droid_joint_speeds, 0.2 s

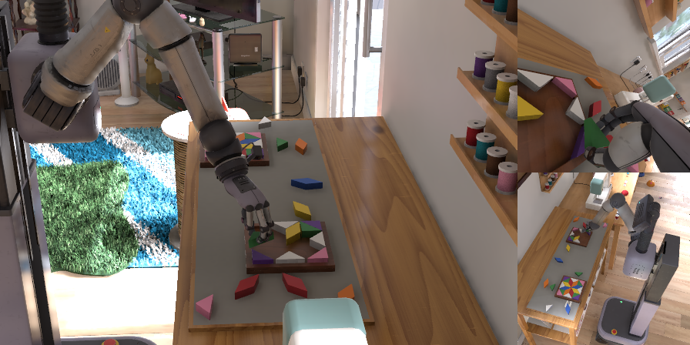R joints 144 9 -11 121 -109 -33 148, 459 -335 74, 6 -11 -99, 50 -86 13, 25, tips 12 20 104, 20 58 105, 6 57 105, -8 34 52. Torso joints 715. Base. Camera 407 -1634 839, 4 90 -44, 100 -5 -1

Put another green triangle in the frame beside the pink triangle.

[-0.39, 0.01, 0.14, -0.55, -0.63, -0.10, 0.13, 0.88, 0.000, 0.000, 0.000, 0.000, 0.000, 0.000, 0.000, 0.000, 0.000, 0.000, 0.000, 0.000, 0.000, 0.000, 0.000, 0.00]
